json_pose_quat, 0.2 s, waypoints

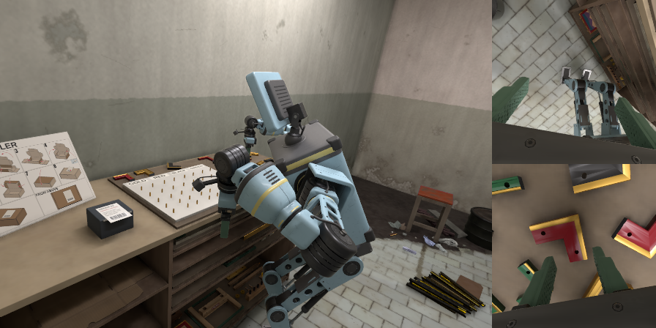R 284 -542 942, 1 0 -100, 12 -99 0, 47. L 371 382 1043, 1 -26 -97, 0 -97 26, 110. Base. Camera 367 1129 1486, -5 -94 -34, -99 1 11
{"right": {"position": [0.284, -0.542, 0.942], "rotation": [0.001, 0.998, 0.061, 0.003], "gripper": 0.047}, "left": {"position": [0.371, 0.382, 1.043], "rotation": [0.130, 0.991, 0.000, 0.003], "gripper": 0.110}, "base": [0.000, 0.000, 0.000]}

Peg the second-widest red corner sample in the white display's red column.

{"right": {"position": [0.281, -0.542, 0.902]}}
